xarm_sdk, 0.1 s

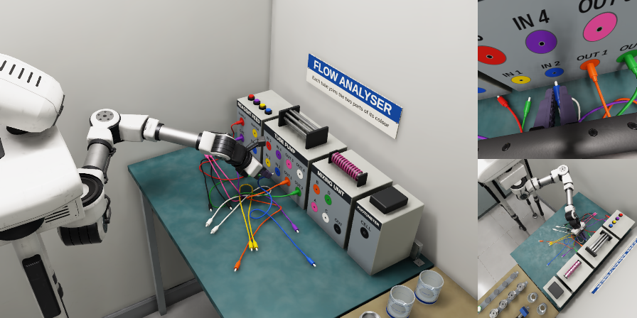R 846 95 65, 71 0 -71, 0 -100 0, 9. Base. Camera 150 -954 1028, 40 71 -58, 87 -49 0
arm.set_servo_cartesian([846.1, 94.8, 64.7, -179.8, -44.8, 0.0])
arm.set_gripper_position(67)
base.move(0.0, 0.0, 0.0)

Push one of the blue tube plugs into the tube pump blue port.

arm.set_servo_cartesian([846.0, 94.2, 64.9, -179.8, -44.8, -0.1])
arm.set_gripper_position(2)
base.move(0.2, 0.0, 0.0)
